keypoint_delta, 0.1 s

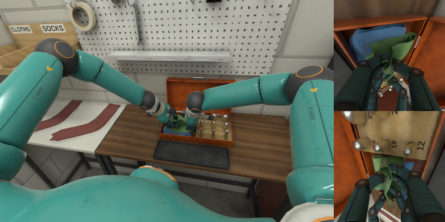R 72 537 595, -2 86 50, -18 49 -85, 0, tips 0 -8 146, 12 5 148, -12 5 148. L 6 535 613, 46 81 37, 20 -50 84, 0, tips 0 8 147, 12 -5 147, -12 -6 148. Base. Camera 596, -4 61 79, 100 7 0

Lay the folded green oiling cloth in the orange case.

R500499500500501500500501500t500522488i500483492m500482491 L499499500500501500500501500t500477487i500516492m500519491
